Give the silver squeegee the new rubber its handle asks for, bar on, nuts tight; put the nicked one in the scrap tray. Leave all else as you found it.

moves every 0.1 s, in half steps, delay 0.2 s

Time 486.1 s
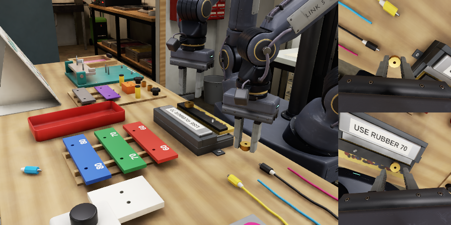C523 R517575455500600500416500554038e562479507 L546591404500600500420500559026e604480412

L501512502
L501506502
hold
hold
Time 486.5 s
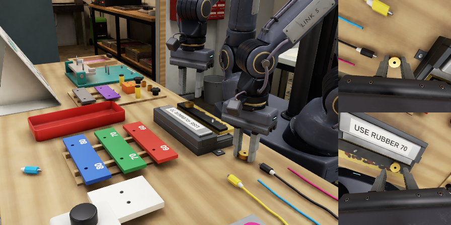C523 R517575454500600500416500554038e562479507 L546596404501600500425500566026e600481412

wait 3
R500500502
hold
R501498502
hold
L502500500500500500512
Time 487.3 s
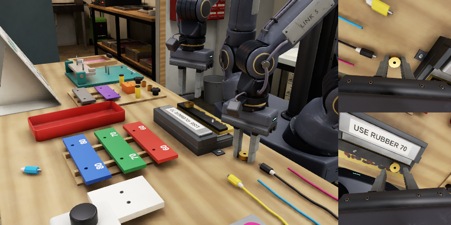C523 R517575455500600500416500554038e562479506 L546596405501600500425500566026e599481412

hold
hold
hold
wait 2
R502500500 L501496502
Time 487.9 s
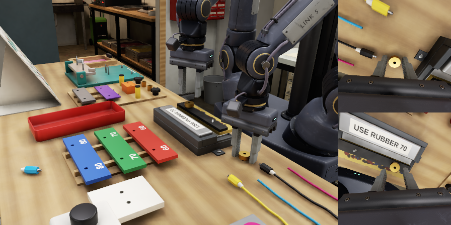C523 R517575455500600500416500554038e562479507 L546596404501600500425500566038e599481412

R502512500 L501480502
R500526502e512504468 L502458500500504502500
R500532502500502500500e519506457 L503448497500536502500
R502530500e519508457 L506446493500574500500
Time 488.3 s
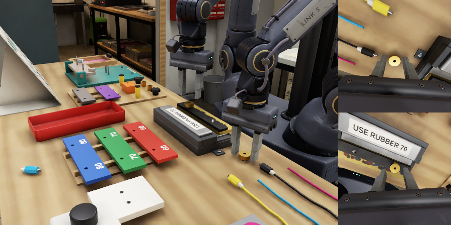C523 R517577455500600500416500554038e562479506 L546594405501600500425500566038e601480412

R502524500500500500500e514508469 L509456488500596500500
R501518502e510506476 L510464484500600500500
R500508502e505504489 L509480490500566500500
R500502502e503502497 L503492497498528500500
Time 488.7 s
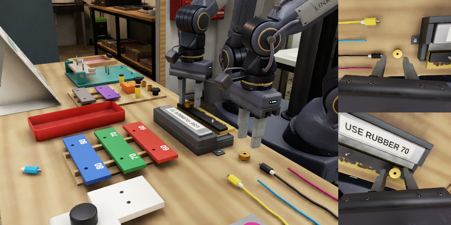C523 R517583455500600501416500554038e565480498 L548584402500600500469500595038e611481408

Re502500500 L501498502
hold
hold
hold
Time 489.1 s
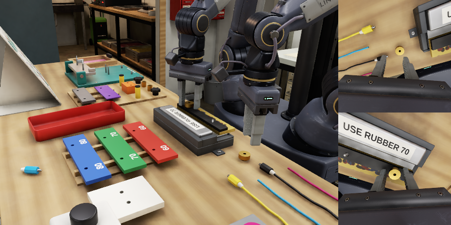C523 R517584455500600500416500554038e566481496 L548582401500600500490500600038e614481406

hold
L500500502
hold
hold
L501498502
hold
R501498502500500500462
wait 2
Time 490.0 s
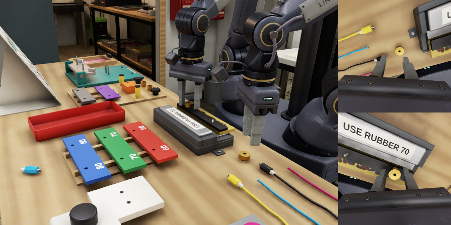C523 R517584455500600500416500554038e566481496 L548582401500600500490500599038e614481406

hold
hold
hold
hold
hold
